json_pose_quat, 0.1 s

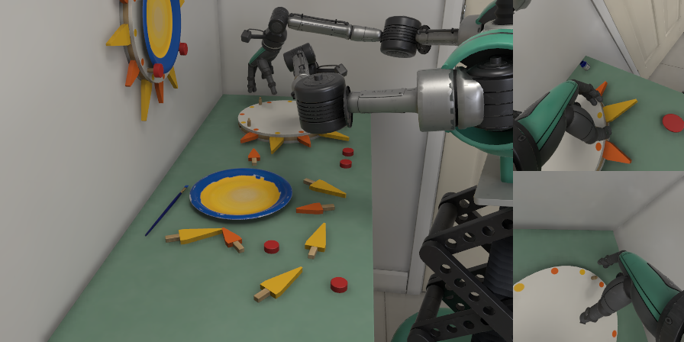R 728 -232 83, -17 9 -98, 87 -45 -19, 96, tips 16 -12 123, 24 104 125, 6 106 125, -10 40 66, -21 39 60. L 496 -145 62, -1 -4 -100, 10 99 -4, 51, tips 16 -14 124, 24 -80 126, 7 -80 126, -10 -41 64, -22 -40 58. Base. Camera 18 1131 603, 42 -78 -46, -89 -46 -3
{"right": {"position": [0.728, -0.232, 0.083], "rotation": [0.082, -0.851, -0.516, 0.052], "gripper": 0.096, "thumb": [0.016, -0.012, 0.123], "index": [0.024, 0.104, 0.125], "middle": [0.006, 0.106, 0.125], "ring": [-0.010, 0.040, 0.066], "little": [-0.021, 0.039, 0.060]}, "left": {"position": [0.496, -0.145, 0.062], "rotation": [0.002, -0.049, -0.999, 0.021], "gripper": 0.051, "thumb": [0.016, -0.014, 0.124], "index": [0.024, -0.080, 0.126], "middle": [0.007, -0.080, 0.126], "ring": [-0.010, -0.041, 0.064], "little": [-0.022, -0.040, 0.058]}, "base": [0.000, 0.000, 0.000]}

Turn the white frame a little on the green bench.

{"right": {"position": [0.727, -0.234, 0.082], "rotation": [0.082, -0.852, -0.514, 0.053], "thumb": [0.016, -0.013, 0.123], "index": [0.024, 0.105, 0.125], "ring": [-0.010, 0.040, 0.065], "little": [-0.021, 0.039, 0.059]}, "left": {"position": [0.505, -0.138, 0.070], "rotation": [0.000, 0.040, -0.999, 0.021], "gripper": 0.052, "thumb": [0.015, -0.014, 0.124], "ring": [-0.010, -0.041, 0.066], "little": [-0.021, -0.039, 0.059]}}
